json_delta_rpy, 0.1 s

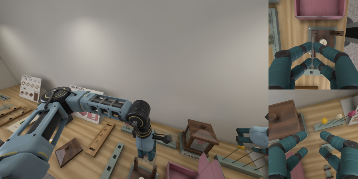R 506 -342 1140, 45 -11 -88, -24 -97 0, 23, tips 19 -19 131, 19 20 131, -19 20 131, -19 -20 131. L 344 41 1095, 3 -23 -97, -100 0 -3, 0, tips 19 5 130, 19 -7 130, -19 -7 130, -19 5 130. Base. Head 21 30. Camera 138 31 1521, 81 31 -51, 35 -94 0

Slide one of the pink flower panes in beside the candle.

{"left": {"position": {"x": -0.4, "y": -0.2, "z": -1.3}}}
